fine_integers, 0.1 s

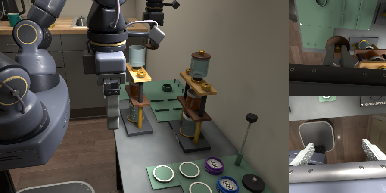R 303 -321 272, 0 0 -100, 0 -100 0, 110. L 522 168 274, 0 0 -100, -2 -100 0, 14. Base. Camera 276 -710 503, 22 86 -47, 97 -22 4
30295,-32090,27190,31408,1,-41,11000,52171,16813,27356,31408,-280,42,1440,0,0,0

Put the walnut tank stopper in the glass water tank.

30287,-32100,27189,31407,2,-18,11000,49825,12770,30894,31392,-283,26,30,13,-10,4
